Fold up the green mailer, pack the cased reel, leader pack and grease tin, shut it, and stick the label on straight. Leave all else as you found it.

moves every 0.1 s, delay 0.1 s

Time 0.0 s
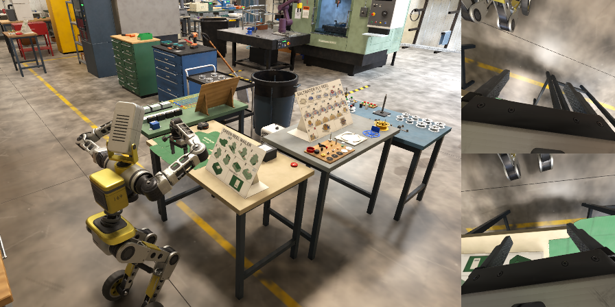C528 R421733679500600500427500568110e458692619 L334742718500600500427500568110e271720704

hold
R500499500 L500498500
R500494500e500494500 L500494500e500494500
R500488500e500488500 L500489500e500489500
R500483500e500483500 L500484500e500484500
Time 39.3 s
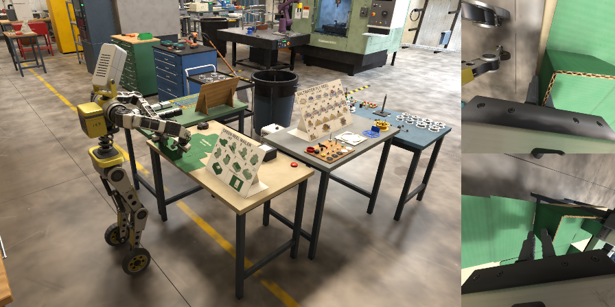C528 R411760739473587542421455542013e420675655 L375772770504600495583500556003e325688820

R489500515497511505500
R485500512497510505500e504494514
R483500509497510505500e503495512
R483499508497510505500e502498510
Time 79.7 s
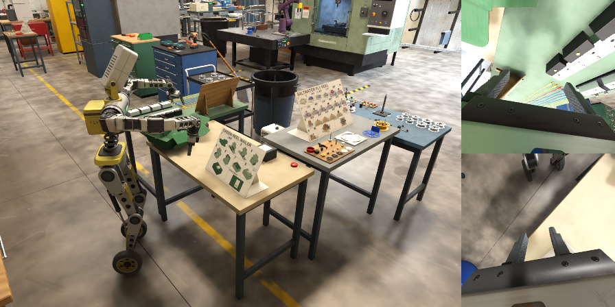C528 R434733686479598499497500600044e401662636 L395727902524588540415500552110e314669846

B506500436
B506500444
B505500453
L499500500 B504500463
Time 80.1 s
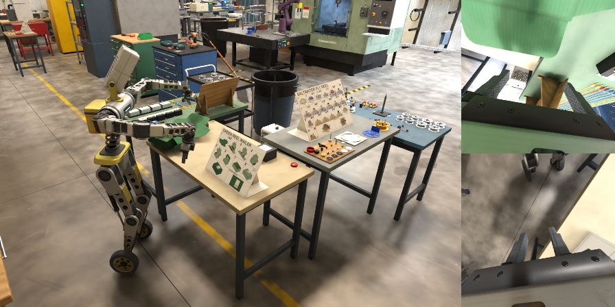C528 R429733665480598503516500599044e387662621 L430727883531588535426500567110e342669843

R500500501 B503500474
L498500502 B502500486
R501500502
L499500502
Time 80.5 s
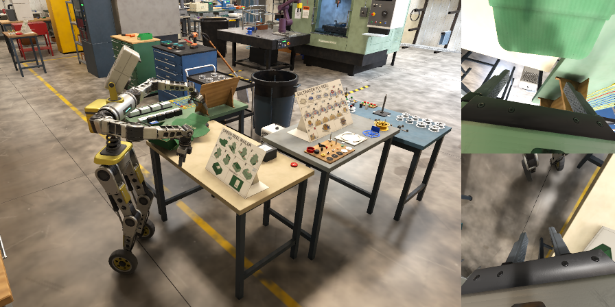C528 R427733657480598504522500597044e381662615 L442727875533588533430500572110e354669841

hold
hold
hold
L499527500
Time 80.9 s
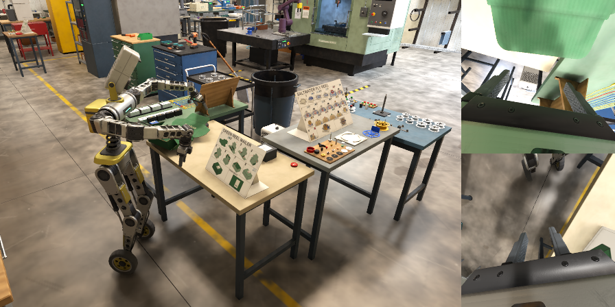C528 R427733658480598504522500598044e381662615 L442727876533588533430500571110e354669841

L499553501
L498566501
L499560500
L498538500
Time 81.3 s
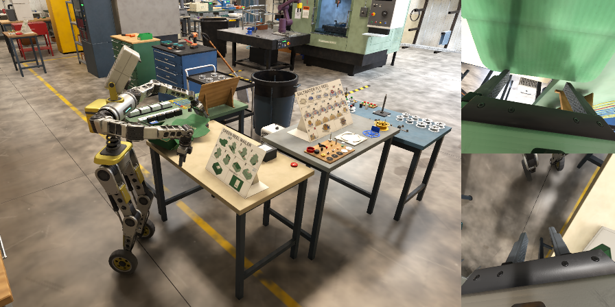C528 R427733658480598504522500598044e381662615 L441748876533588533430500571110e358672840

hold
hold
hold
hold
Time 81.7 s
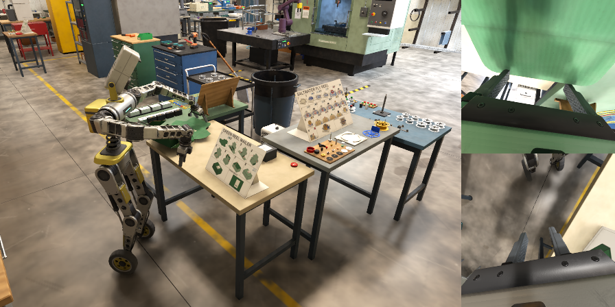C528 R427733658480598504522500598044e381662615 L441754876533588533430500571110e360675839

hold
L483489497500511500500
L467478495500523500500
L461474495500529500500
L469478495500530500500
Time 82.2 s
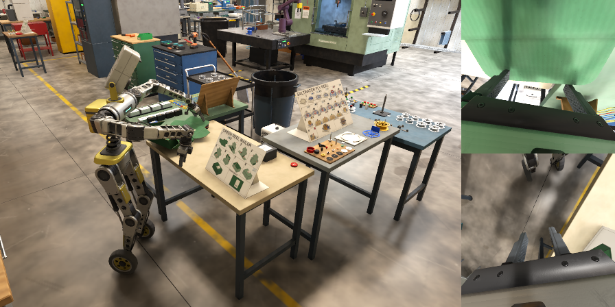C528 R427733658480598504522500598044e381662615 L434750875538588527442500582110e351670841

L482488497500529500500
L496497500499529500500
L511509504499529501500
L522516506500528500500
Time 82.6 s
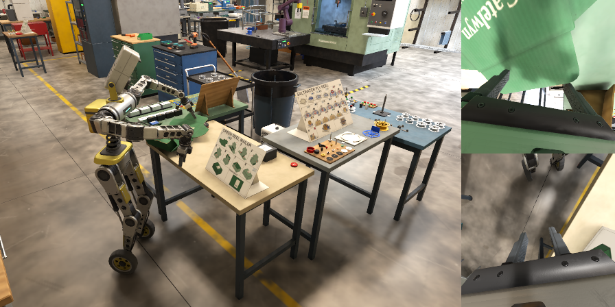C528 R427733658480598504522500598044e381662615 L426744874546588509481500598110e341665842

L524516505500522500500
L518512504500515500500
L515509504501512500500
L515509504501511500500
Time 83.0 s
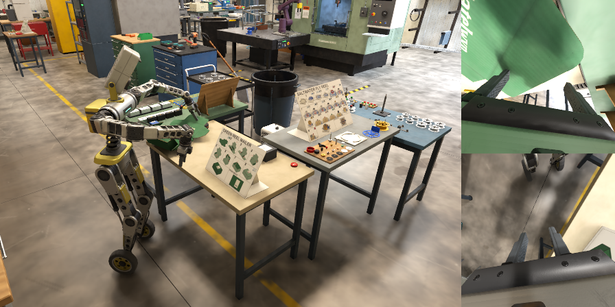C528 R427733658480598504522500598044e381662615 L435750876546588493513501599110e356673840

L516510504501510500500
L512509503500508499500
hold
L500501501
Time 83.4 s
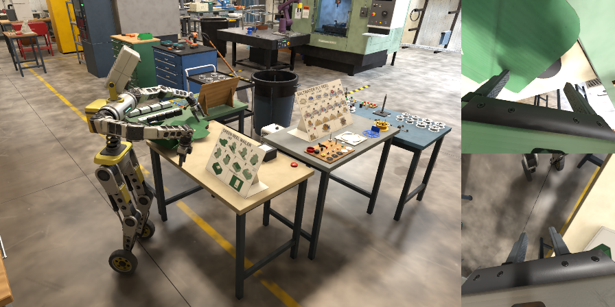C528 R427733658480598504522500598044e381662615 L441754877545588486528501596110e371682833

hold
hold
hold
hold
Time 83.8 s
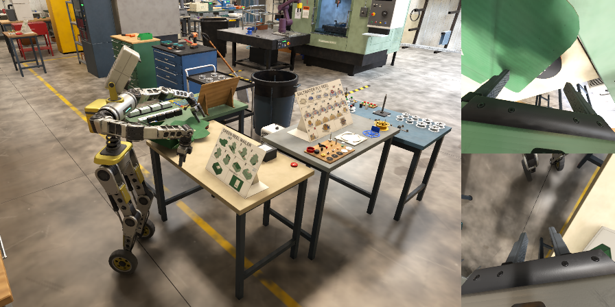C528 R427733658480598504522500598044e381662615 L441755877545588486529500596110e372683832

hold
L500500502
hold
hold
hold
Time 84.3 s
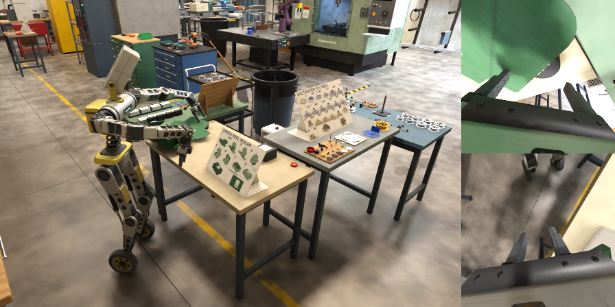C528 R427733658480598504522500598044e381662615 L441754878545588486528500596110e373684832

L495483500500500501460
L491466501500500500460
L487459498501500500460
L489466485500500500470
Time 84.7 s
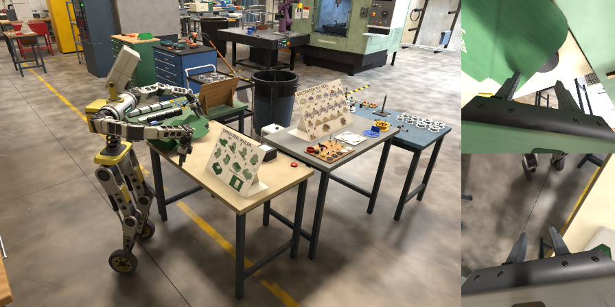C528 R427733658480598504522500598044e381662615 L438745878545588487528500596070e366677836

L491470474
L491477461
L492484449
L494490442
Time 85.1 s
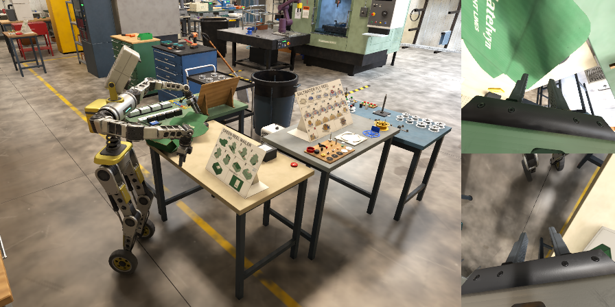C528 R427733658480598504522500598044e381662615 L434734865545588487528500596040e348668842

L495492440
L494493439
L493493439
L493493440
